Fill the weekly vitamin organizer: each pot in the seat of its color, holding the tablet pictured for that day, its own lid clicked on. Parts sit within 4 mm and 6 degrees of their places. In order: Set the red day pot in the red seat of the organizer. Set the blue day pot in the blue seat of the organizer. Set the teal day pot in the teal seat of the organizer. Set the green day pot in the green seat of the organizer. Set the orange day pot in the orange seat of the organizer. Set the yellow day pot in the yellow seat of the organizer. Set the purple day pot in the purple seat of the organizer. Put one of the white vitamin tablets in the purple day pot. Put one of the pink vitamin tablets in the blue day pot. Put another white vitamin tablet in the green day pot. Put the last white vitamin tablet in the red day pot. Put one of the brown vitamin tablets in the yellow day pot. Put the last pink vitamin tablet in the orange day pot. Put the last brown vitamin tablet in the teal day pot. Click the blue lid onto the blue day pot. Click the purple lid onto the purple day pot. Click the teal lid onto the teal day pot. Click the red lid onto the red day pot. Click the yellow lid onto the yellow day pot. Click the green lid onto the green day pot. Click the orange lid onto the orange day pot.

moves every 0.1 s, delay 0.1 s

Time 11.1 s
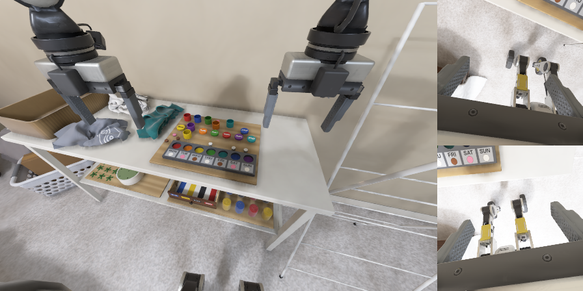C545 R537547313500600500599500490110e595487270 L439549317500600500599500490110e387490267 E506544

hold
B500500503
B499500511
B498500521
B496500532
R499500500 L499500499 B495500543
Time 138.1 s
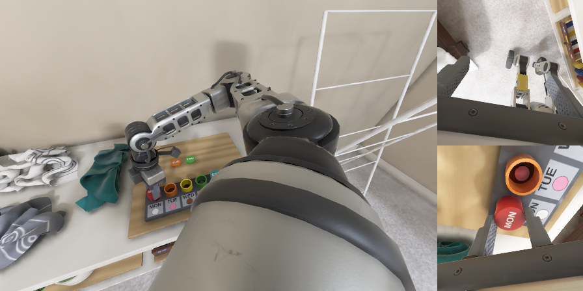C544 R442611312487598487573501432040e510542356 L397550200500600500540500592110e429491136 E434543

hold
hold
R501507500
R501502500
R501501500
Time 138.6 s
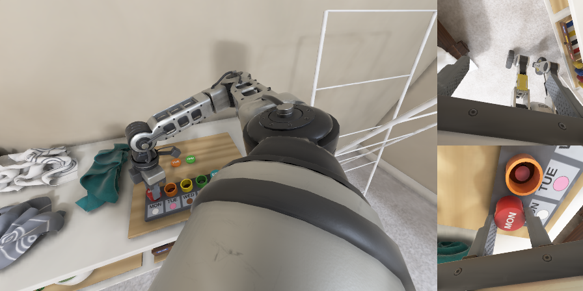C544 R443610312488598487573501432040e510542355 L397549200500600500540500592110e429491136 E434543

R502501500500500499513
hold
R501501500
hold
R500497500
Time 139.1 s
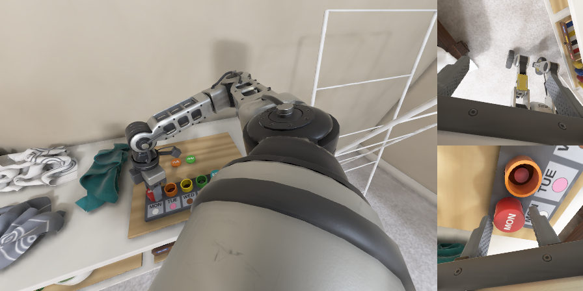C544 R443611312488599487573500432053e510543355 L397549200500600500540500592110e429491135 E434543

R500485500
R498474503
R488480515
R479494529
R474505536500499500500
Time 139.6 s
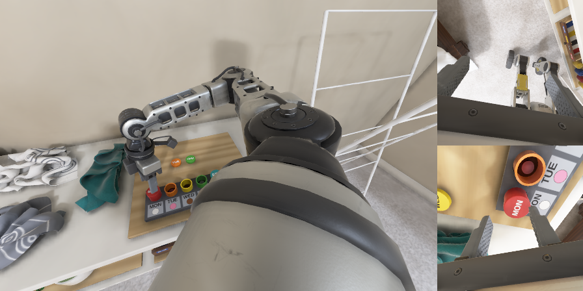C544 R437604320489599487573500432053e510540355 L397549200500600500540500592110e429491135 E434543

R474510537
R475514536500499500500e483503497
R476516535e483502497
R478515530
R482512525501499500500
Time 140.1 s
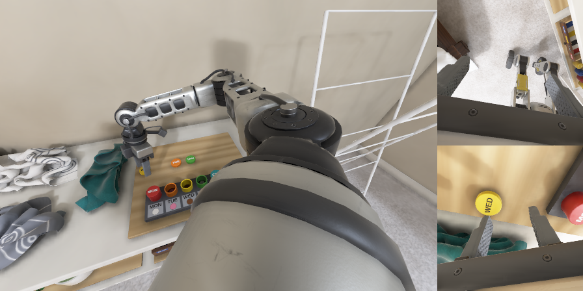C544 R426610336489599487574499433053e502542354 L397549200500600500540500592110e429491135 E434543

R490506514
R497502505
hold
hold
hold
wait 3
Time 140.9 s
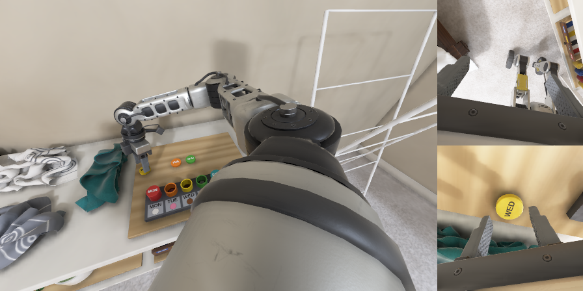C544 R423612340489599487575500434053e499543353 L397549200500600500540500592110e429491135 E434543

R500511499
R500521499
R500518499
R500508500500500501500
hold
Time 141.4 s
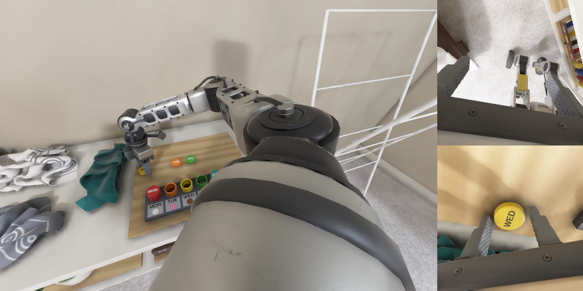C544 R423618340488599487575500434053e499545353 L397549200500600500540500592110e429491136 E434543

R500501500
hold
R500500500500500500475
hold
hold
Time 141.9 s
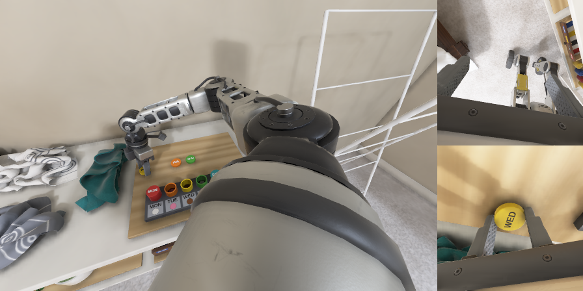C544 R423618340488599487575500434040e499545353 L397549200500600500540500592110e429491135 E434543

hold
R503495499
R510486496
R520480491
R532480486
R540483482
